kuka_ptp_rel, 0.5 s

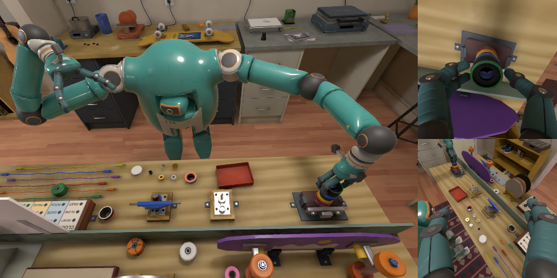R joints 44 74 56 143 -59 97 -65, 277 -239 1214, 61 59 -53, 74 -67 10, 126, tips 0 -75 146, 12 74 147, -12 74 147. L joints 73 75 -41 66 -97 99 99, 543 497 942, -1 0 -100, -5 100 1, 58, tips 0 38 145, 12 -37 146, -12 -36 146. Torso joints 444. Base. Camera 808 72 1543, -67 5 -74, 12 99 -4

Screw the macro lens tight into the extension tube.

L: PTP_REL {A1 -0.66, A2 -0.43, A3 1.43, A4 0.09, A5 -0.95, A6 0.70, A7 49.29}
L: GRIP(58.0)
